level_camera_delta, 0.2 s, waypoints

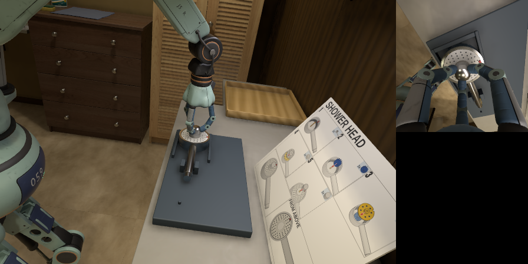R 43 434 745, 1 100 1, 57 0 -82, 23, tips 0 -19 146, 18 10 146, -16 10 146. Base. Camera 521, 6 52 85, 99 -12 0

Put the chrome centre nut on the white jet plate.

R501501500501557501486t500511495i484491492m515489492 B499500500
